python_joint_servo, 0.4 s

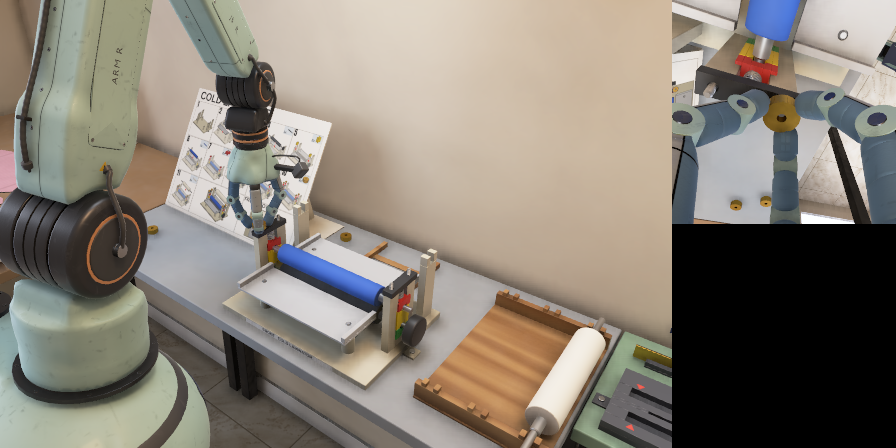R joints -16 10 129 -4 34 -149, 335 96 152, 0 -1 -100, -98 20 0, 20, tips 0 -19 147, 15 8 146, -14 10 147. Torso joints 279. Base. Camera -254 -571 644, 67 55 -49, 63 -77 0
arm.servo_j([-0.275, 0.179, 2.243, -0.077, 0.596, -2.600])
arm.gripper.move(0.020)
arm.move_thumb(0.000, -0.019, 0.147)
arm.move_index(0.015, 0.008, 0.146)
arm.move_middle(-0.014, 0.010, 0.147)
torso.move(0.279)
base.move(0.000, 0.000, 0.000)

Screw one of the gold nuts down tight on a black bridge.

arm.servo_j([-0.270, 0.180, 2.242, -0.065, 0.599, -1.655])
arm.gripper.move(0.003)
arm.move_thumb(0.000, -0.004, 0.139)
arm.move_index(-0.002, -0.001, 0.136)
arm.move_middle(0.004, -0.003, 0.135)
